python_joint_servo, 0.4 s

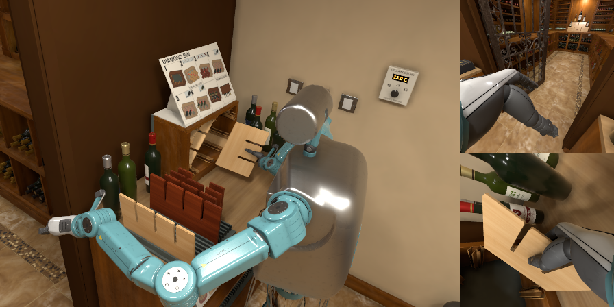R joints 49 84 -102 119 -24 -81 -93, 387 -534 141, 96 -27 12, -10 -69 -71, 4, tips 15 37 124, 21 56 125, 4 56 125. L joints 67 55 -57 81 55 -45 77, 669 360 254, 41 -52 -75, -80 -60 -3, 96, tips 16 9 124, 21 -100 126, 4 -103 126. Torso joints 359. Base. Camera -20 944 1053, 27 -81 -52, -92 -37 10
right.servo_j([0.849, 1.461, -1.777, 2.080, -0.424, -1.407, -1.629])
right.gripper.move(0.004)
right.move_thumb(0.015, 0.037, 0.124)
right.move_index(0.021, 0.056, 0.125)
right.move_middle(0.004, 0.056, 0.125)
left.servo_j([1.170, 0.968, -0.989, 1.408, 0.955, -0.780, 1.343])
left.gripper.move(0.096)
left.move_thumb(0.016, 0.009, 0.124)
left.move_index(0.021, -0.100, 0.126)
left.move_middle(0.004, -0.103, 0.126)
torso.move(0.359)
base.move(0.000, 0.000, 0.000)

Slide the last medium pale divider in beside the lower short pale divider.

right.servo_j([0.824, 1.411, -1.785, 2.019, -0.490, -1.481, -1.573])
right.gripper.move(0.000)
right.move_thumb(0.017, 0.056, 0.117)
right.move_index(0.020, 0.042, 0.120)
right.move_middle(0.004, 0.050, 0.122)
left.servo_j([1.170, 0.969, -0.989, 1.409, 0.956, -0.779, 1.343])
left.move_thumb(0.015, 0.010, 0.124)
left.move_index(0.021, -0.102, 0.125)
